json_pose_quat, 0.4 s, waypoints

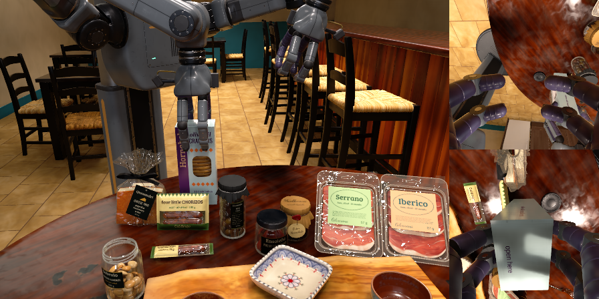R 491 -216 212, 0 0 -100, -66 75 0, 52, tips 22 -36 175, 22 35 176, -22 35 175, -22 -36 176. L 569 37 333, -33 -15 -93, 65 -75 -11, 48, tips 22 34 156, 22 -33 156, -22 -33 156, -22 33 156. Camera 1095 -758 500, -64 68 -37, 73 68 -2
{"right": {"position": [0.491, -0.216, 0.212], "rotation": [0.002, -0.355, 0.935, -0.001], "gripper": 0.052, "thumb": [0.022, -0.036, 0.175], "index": [0.022, 0.035, 0.176], "middle": [-0.022, 0.035, 0.175], "ring": [-0.022, -0.036, 0.176]}, "left": {"position": [0.569, 0.037, 0.333], "rotation": [0.011, 0.916, 0.354, -0.186], "gripper": 0.048, "thumb": [0.022, 0.034, 0.156], "index": [0.022, -0.033, 0.156], "middle": [-0.022, -0.033, 0.156], "ring": [-0.022, 0.033, 0.156]}}

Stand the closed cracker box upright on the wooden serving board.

{"right": {"position": [0.496, -0.220, 0.307], "rotation": [0.000, -0.355, 0.935, -0.001], "gripper": 0.037, "thumb": [0.022, -0.027, 0.174], "index": [0.022, 0.019, 0.172], "middle": [-0.022, 0.020, 0.171], "ring": [-0.022, -0.019, 0.172]}, "left": {"gripper": 0.049, "thumb": [0.022, 0.035, 0.156], "ring": [-0.022, 0.033, 0.155]}}
